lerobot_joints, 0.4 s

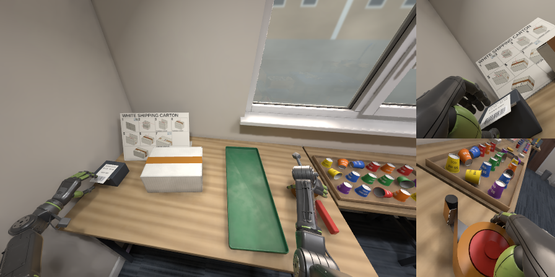R joints 19 13 21 85 -28 -84 77, 466 -520 33, 23 -4 -97, -14 -99 0, 96, tips 15 -27 114, 21 121 114, 4 121 116, -13 122 112, -28 118 92. L joints 12 32 27 58 110 -51 -92, 546 509 92, 73 -19 -66, -64 15 -75, 38, tips 15 -20 124, 21 -73 125, 4 -73 125, -13 -74 121, -27 -76 109. Torso joints 462. Base. Head -5 38. Camera 109 -6 664, 79 -6 -61, -8 -100 0
{"right_j1.pos": 18.5, "right_j2.pos": 13.0, "right_j3.pos": 20.8, "right_j4.pos": 84.8, "right_j5.pos": -27.6, "right_j6.pos": -84.5, "right_j7.pos": 77.2, "right_grip.pos": 100, "right_thumb_x.pos": 15.1, "right_thumb_y.pos": -27.2, "right_thumb_z.pos": 114.1, "right_index_x.pos": 21.4, "right_index_y.pos": 121.3, "right_index_z.pos": 114.2, "right_middle_x.pos": 4.0, "right_middle_y.pos": 121.5, "right_middle_z.pos": 115.8, "right_ring_x.pos": -12.6, "right_ring_y.pos": 122.1, "right_ring_z.pos": 112.2, "right_little_x.pos": -28.3, "right_little_y.pos": 117.9, "right_little_z.pos": 91.5, "left_j1.pos": 12.0, "left_j2.pos": 31.9, "left_j3.pos": 26.8, "left_j4.pos": 58.4, "left_j5.pos": 109.8, "left_j6.pos": -51.1, "left_j7.pos": -91.6, "left_grip.pos": 39, "left_thumb_x.pos": 14.8, "left_thumb_y.pos": -20.4, "left_thumb_z.pos": 124.3, "left_index_x.pos": 21.0, "left_index_y.pos": -73.4, "left_index_z.pos": 125.2, "left_middle_x.pos": 4.2, "left_middle_y.pos": -73.1, "left_middle_z.pos": 125.5, "left_ring_x.pos": -12.7, "left_ring_y.pos": -74.0, "left_ring_z.pos": 121.4, "left_little_x.pos": -27.3, "left_little_y.pos": -76.1, "left_little_z.pos": 109.4, "t1.pos": 462.3, "forward.pos": 0.0, "left.pos": 0.0, "turn_left.pos": 0.0, "pan.pos": -4.7, "tilt.pos": 37.8}

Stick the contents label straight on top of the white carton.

{"right_j1.pos": 18.4, "right_j2.pos": 12.9, "right_j3.pos": 20.8, "right_j4.pos": 84.9, "right_j5.pos": -27.6, "right_j6.pos": -84.5, "right_j7.pos": 77.1, "right_grip.pos": 100, "right_thumb_x.pos": 15.0, "right_thumb_y.pos": -27.3, "right_thumb_z.pos": 113.9, "right_index_x.pos": 21.4, "right_index_y.pos": 121.2, "right_index_z.pos": 114.2, "right_middle_x.pos": 3.9, "right_middle_y.pos": 121.6, "right_middle_z.pos": 115.4, "right_ring_x.pos": -12.5, "right_ring_y.pos": 122.1, "right_ring_z.pos": 112.2, "right_little_x.pos": -28.2, "right_little_y.pos": 118.3, "right_little_z.pos": 91.4, "left_j1.pos": 17.9, "left_j2.pos": 30.9, "left_j3.pos": 25.3, "left_j4.pos": 51.1, "left_j5.pos": 109.2, "left_j6.pos": -51.6, "left_j7.pos": -96.3, "left_grip.pos": 35, "left_thumb_x.pos": 15.3, "left_thumb_y.pos": -24.4, "left_thumb_z.pos": 123.8, "left_index_x.pos": 21.0, "left_index_y.pos": -71.9, "left_index_z.pos": 125.2, "left_middle_x.pos": 4.2, "left_middle_y.pos": -71.6, "left_middle_z.pos": 125.0, "left_ring_x.pos": -12.7, "left_ring_y.pos": -69.6, "left_ring_z.pos": 121.4, "left_little_x.pos": -27.3, "left_little_y.pos": -71.7, "left_little_z.pos": 109.4, "t1.pos": 462.3, "forward.pos": 0.0, "left.pos": 0.0, "turn_left.pos": 0.0, "pan.pos": -4.8, "tilt.pos": 37.8}
